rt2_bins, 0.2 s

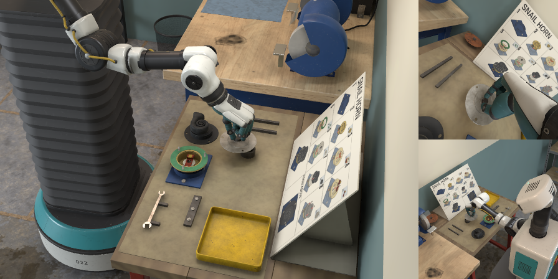R 607 -364 73, 1 -1 -100, 100 -1 1, 5, tips 15 32 124, 17 58 126, 6 45 63, -10 43 56, -22 42 51. Base. Camera 726 -1465 1010, -14 75 -65, 98 18 0

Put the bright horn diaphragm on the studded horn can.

0 104 113 137 129 127 100 255 128 128 128 128 128 128 128 128 128 128 128 128 128 128 128 128 128 128
